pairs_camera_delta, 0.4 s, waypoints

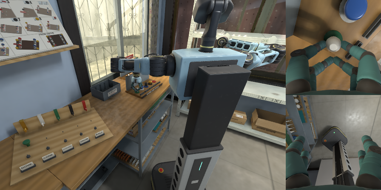R 561 -191 1100, -1 86 52, 83 29 -48, 112, tips 19 -66 131, 19 66 131, -19 66 131, -19 -66 131. L -56 -47 1262, -1 85 52, 99 8 -12, 25, tips 19 21 130, 19 -21 131, -19 -5 126, -19 6 126. Base. Camera 676, 0 -86 -52

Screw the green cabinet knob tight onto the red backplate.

R: position x=+0 y=+0 z=+0 rotation rx=+0.0 ry=+0.0 rz=-0.1 index index_x=+0 index_y=+0 index_z=+0 middle middle_x=+0 middle_y=+0 middle_z=+0 ring ring_x=+0 ring_y=+0 ring_z=+0 | L: position x=-15 y=-6 z=+10 rotation rx=-0.5 ry=+51.5 rz=+31.8 grip=-15 thumb thumb_x=+0 thumb_y=-16 thumb_z=-7 index index_x=+0 index_y=+26 index_z=-11 middle middle_x=+0 middle_y=+10 middle_z=-6 ring ring_x=+0 ring_y=-10 ring_z=-5 | base forward=+0 left=+0 turn_left=+0.0
